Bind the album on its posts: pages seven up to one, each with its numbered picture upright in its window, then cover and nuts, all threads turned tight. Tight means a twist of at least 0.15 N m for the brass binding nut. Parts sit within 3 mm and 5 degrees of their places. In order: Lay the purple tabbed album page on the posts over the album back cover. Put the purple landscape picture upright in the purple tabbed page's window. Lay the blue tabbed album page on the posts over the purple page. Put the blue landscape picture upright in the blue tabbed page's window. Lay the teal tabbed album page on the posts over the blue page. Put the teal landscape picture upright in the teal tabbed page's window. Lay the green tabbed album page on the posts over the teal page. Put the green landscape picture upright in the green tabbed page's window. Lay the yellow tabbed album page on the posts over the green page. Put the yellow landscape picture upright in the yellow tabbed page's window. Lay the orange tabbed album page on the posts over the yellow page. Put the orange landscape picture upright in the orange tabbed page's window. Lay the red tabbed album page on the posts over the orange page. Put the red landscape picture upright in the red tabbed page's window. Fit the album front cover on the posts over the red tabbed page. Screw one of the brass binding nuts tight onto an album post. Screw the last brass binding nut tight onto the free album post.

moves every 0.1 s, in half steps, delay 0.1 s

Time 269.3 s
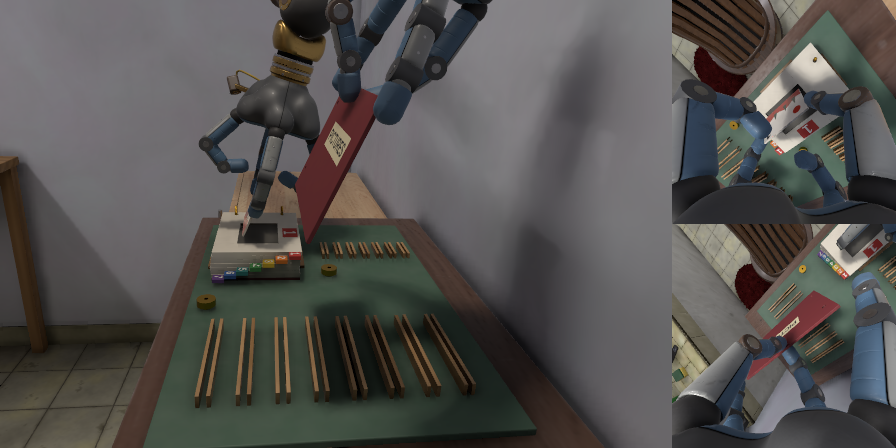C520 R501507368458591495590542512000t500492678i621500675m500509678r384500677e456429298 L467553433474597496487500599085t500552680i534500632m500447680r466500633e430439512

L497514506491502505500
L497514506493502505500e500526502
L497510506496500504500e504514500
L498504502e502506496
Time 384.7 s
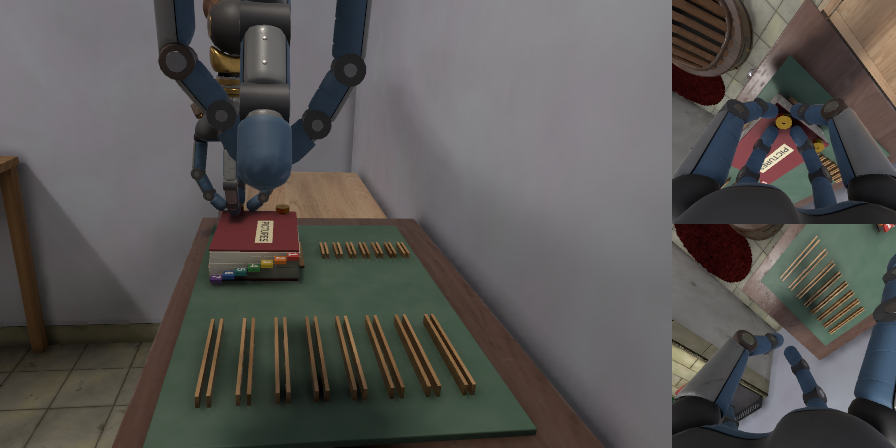C520 R484513336500600500599500513009t500486679i646500657m500514679r354500658e425416253 L455563455499600500476500597033t500527679i526501679m500474679r474500679e409447537

L498500500500404498500
L498500502500404498500e489536505
L498500502500404500500e489530507
L498498500500402500500
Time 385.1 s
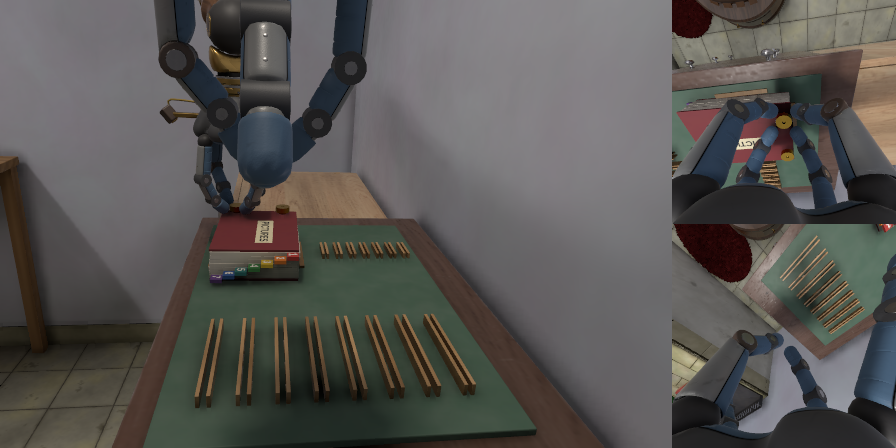C520 R483514336500600500599500513009t500486679i646500657m500514679r354500658e425416253 L455563455500600500417500556033t500527679i526501679m500474679r474500679e406454539

L498498500500402500500
L498498500500404500500e490538501
L498500502500404498500
L498500500500404498500e488538501
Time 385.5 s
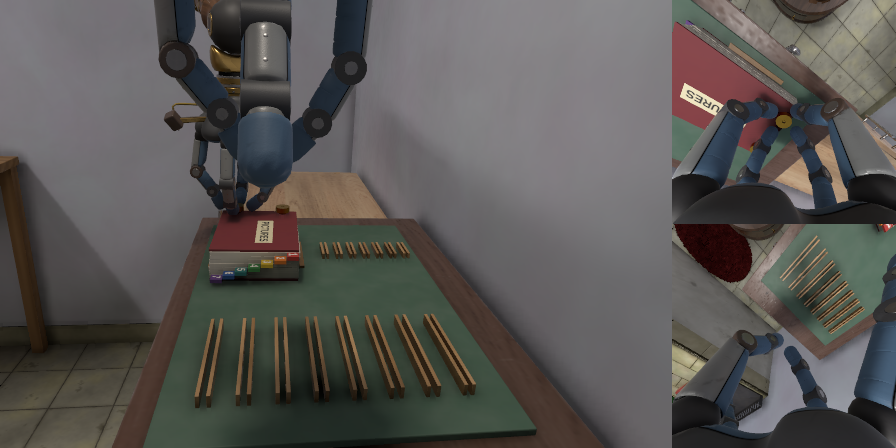C520 R483513336500600500599500513009t500486679i646500657m500514679r354500658e425416253 L455563455500600500401500485033t500527679i526501679m500474679r474500679e402462540

L496500500500404500500
L498500500500404500500e486544499
L498500500500402500500
L498500500500404500500e486542497
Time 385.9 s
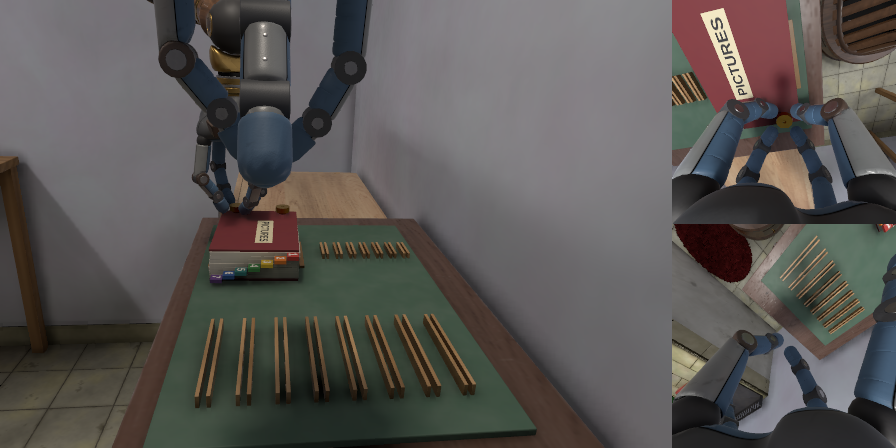C520 R483513336500600500599500513009t500486679i646500657m500514679r354500658e425416253 L455563455500600500438500422033t500527679i526501679m500474679r474500679e398472540

L498502502500404498500
L498500502502428498500
L496500500500470500500
L498500498500494500500
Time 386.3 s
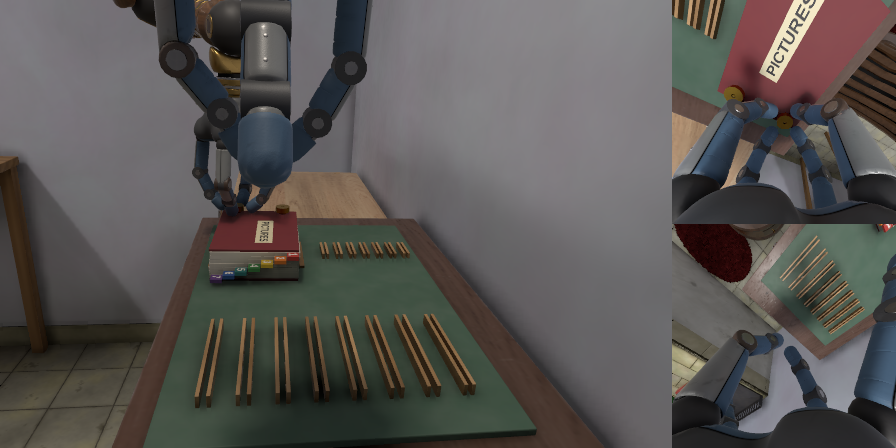C520 R483513336500600500599500513009t500486679i646500657m500514679r354500658e425416253 L455563455500600500493500400033t500527679i526501679m500474679r474500679e395479540

L498498500i500499500
L498498500t500499500i499499500
L498498500500496500500t500494500i494500500m500505500r504500500
L496500498500486500500e504502496
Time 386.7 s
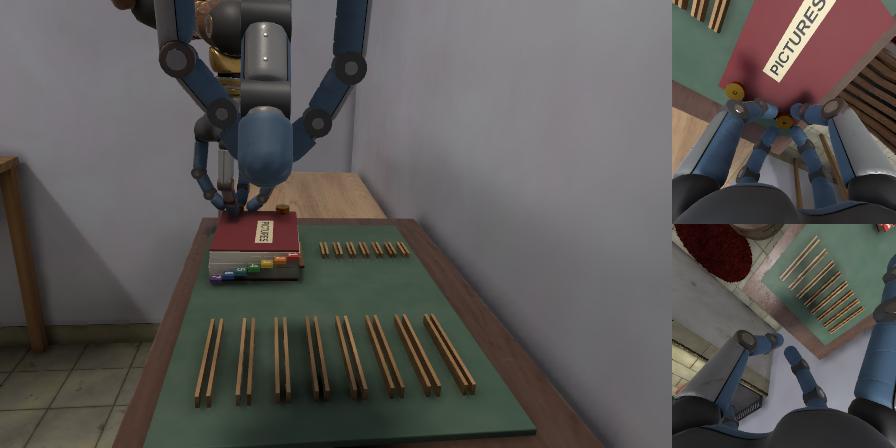C520 R484513336500600500599500513009t500486679i646500657m500514679r354500658e425416253 L455563455500600500494500400033t500526679i526500679m500474679r474500679e395480540

L496500498500480500500t500494500i494500500m500505500r505500500
L498500498500478500500m500504500r505500500
L498500500500510500500t500498499i496500498m500503499r502500499
L498500500500560500500t500496497i492500496m500507496r505500497e516470502
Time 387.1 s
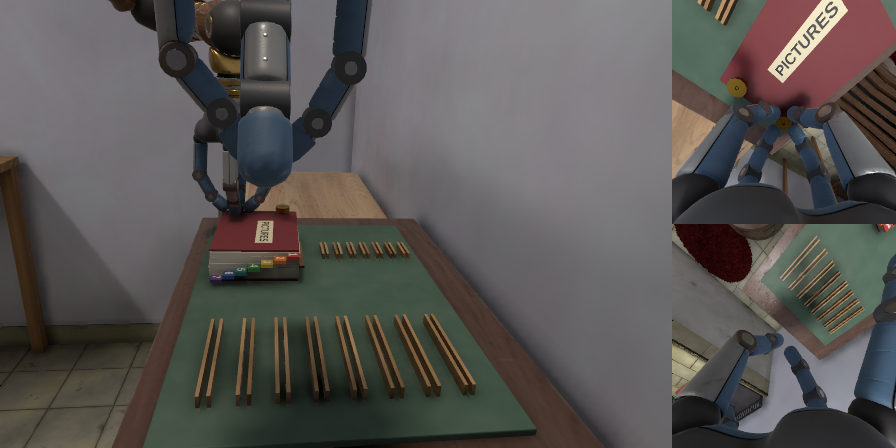C520 R484513336500600500599500513009t500486679i646500657m500514679r354500658e425416253 L455563454500600500506500400022t500519679i520500680m500478680r479500679e395480539

L498498500500590500500t500494496i490500494m500510494r507499495
L498498500500598500500t500494496i490500494r508499495e522452502
L498498500500598500500t500493496i489500494m501510494r509499495
L498496500500598500500i490500495m501510495e520454500
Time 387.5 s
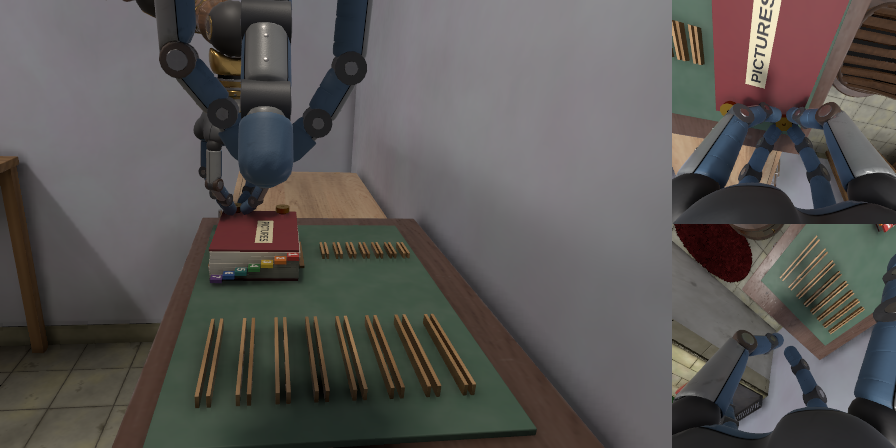C520 R484513336500600500599500513009t500486679i646500657m500514679r354500658e425416253 L455564454500600500443500418019t500518678i518500678m499480678r480501677e400470540

L498496500498598500500t500494497
L498496500498598500500e521456494
L498496500500598500500m502510495
L498496500500598500500
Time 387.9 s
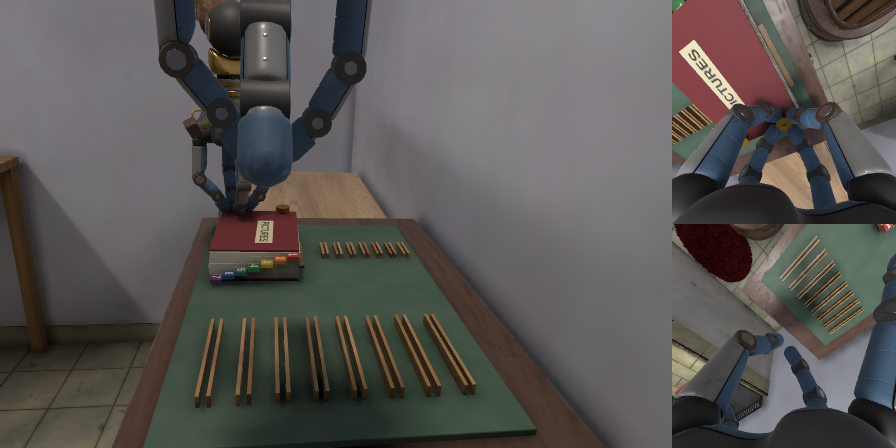C520 R483513336500600500599500513009t500486679i646500657m500514679r354500658e425416253 L455564455500600500402500479019t500518678i518500678m499480678r480501677e403461539

L500496500500598500500e521462488
L500496500500598500500
L500496500500598500500e519464488
L498496500500598500500
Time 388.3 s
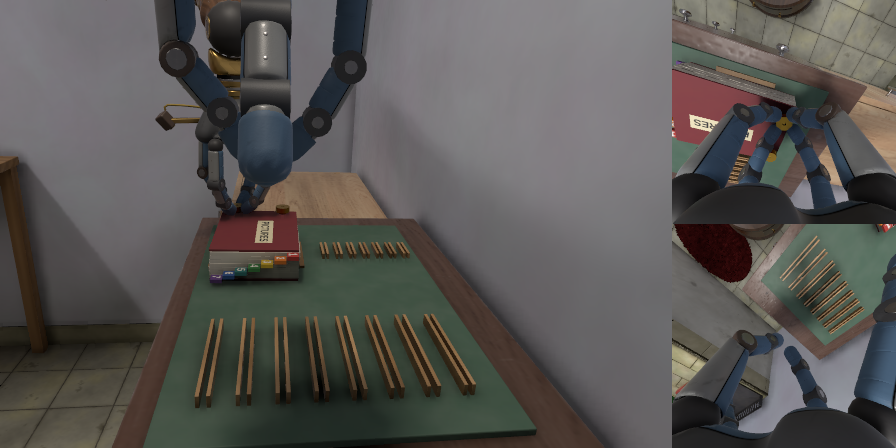C520 R483513336500600500599500513009t500486679i646500657m500514679r354500658e425416253 L455564455500600500414500552019t500519678i518501678m500480678r480501677e407453538

L500496500500598500500e517468488
L500498498500598500500
L498496498500596500500e518470486
L498496498500594500500
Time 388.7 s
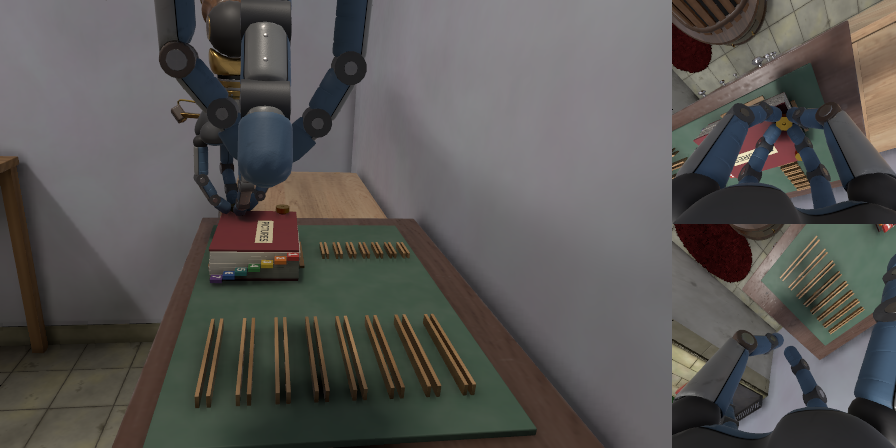C520 R483513336500600500599500513009t500486679i646500657m500514679r354500658e425416253 L455564455500600500473500596019t500519678i519501678m500481678r480501677e410445536

L498496498500594500500
L498496498500594500500e513476487
L498496498500594500500r508499496
L498496498500592500500e516474484
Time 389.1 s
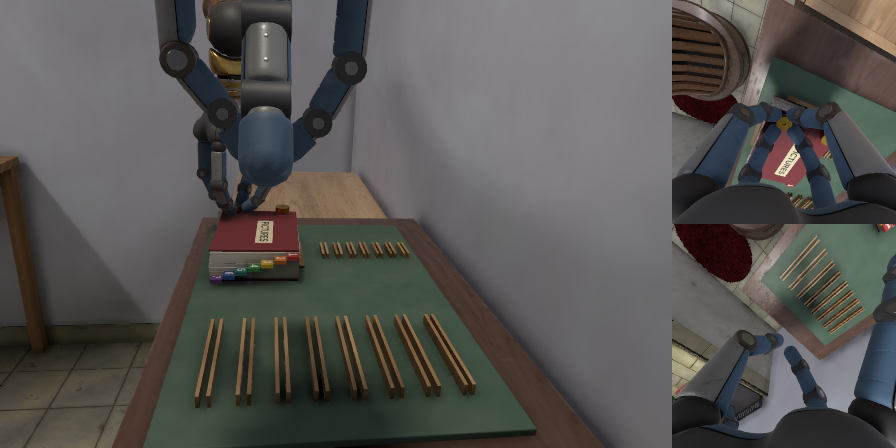C520 R484514336500600500599500513009t500486679i646500657m500514679r354500658e425416253 L455564455500600501543500590019t500519678i519501678m500481678r480501677e413440533

L498496500498592500500
L498498500498594500500
L498498500500594500500e514480483
L498496498500594500500m500509495r507500496
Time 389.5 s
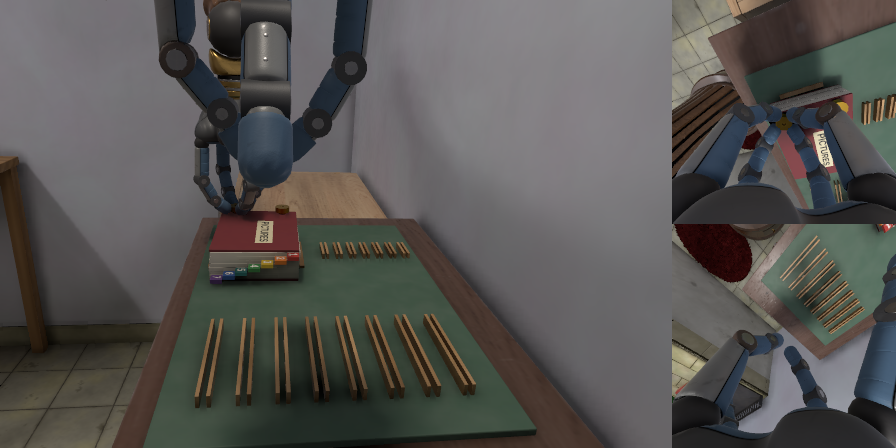C520 R484513336500600500599500513009t500486679i646500657m500514679r354500658e425416253 L455564455500600500592500540019t500519678i519501678m500480678r480500677e415435531

L498496498500594500500e512480485
L498496500500594500500
L498496500500594500500e509484487
L498498500500594500500e509482489
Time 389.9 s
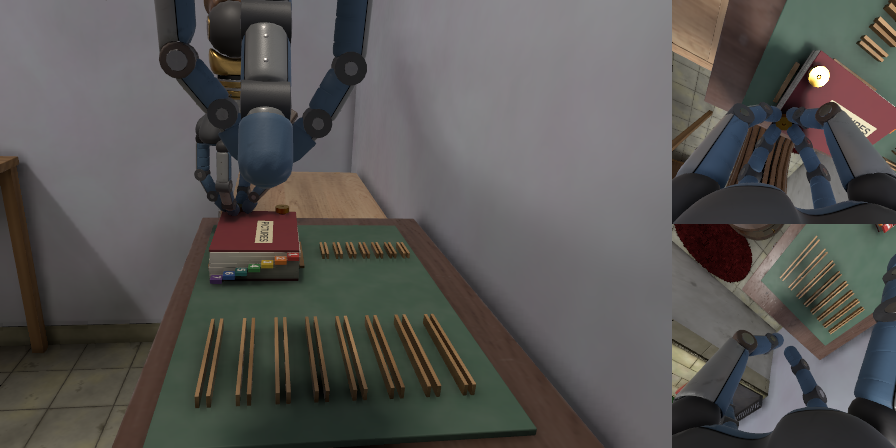C520 R484513336500600500599500513009t500486679i646500657m500514679r354500658e425416253 L455564455500600501595500469019t500519678i519500678m500480678r480501677e417430528

L498496500498572500500
L498496500500534500500
L498498500500508500500
Lt500495497i491500495m501508496r506500497
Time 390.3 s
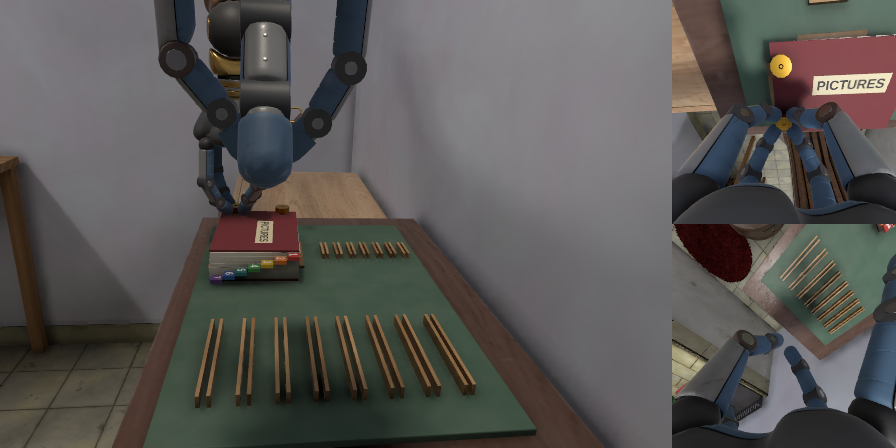C520 R483513336500600500599500513009t500486679i646500657m500514679r354500658e425416253 L455564454500600501574500433019t500518678i519500678m500480678r480501677e418429527

Lt500496498i493500496m501506497r504500498
L496496500500506500500t500498499i496500498m500503499r502500499
L496496500500516500500t500499500i500500501m500501500r501500500
L498496500500496500500t500501500i501500500m500499500r499500500e502498498
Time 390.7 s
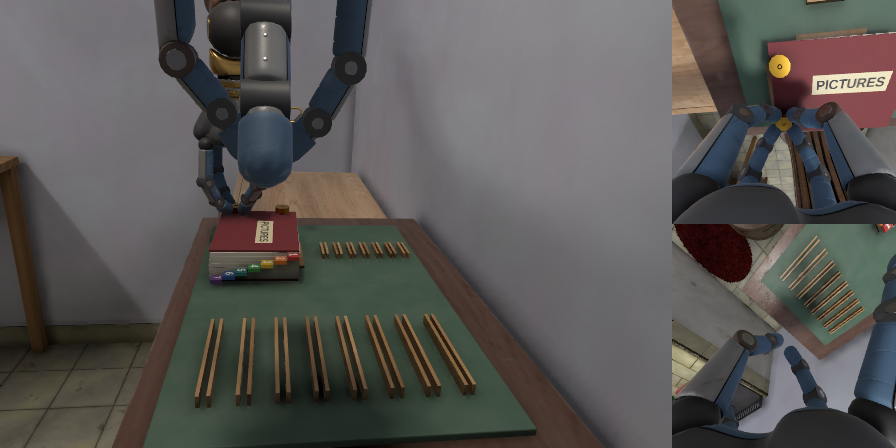C520 R484513336500600500599500513009t500486679i646500657m500514679r354500658e425416253 L455564454500600500572500430020t500519678i519500679m500479678r480501677e418428527

L498494502500452500500t500501500i501500500m500499500r499500500e500506500
L498496502500418500500t500502499i502500499m500498499r498500499
L496498500500404500500t500503499i503500499m500497499r497500499e493522513
L496498502500402500500t500503500i503500500r497500500
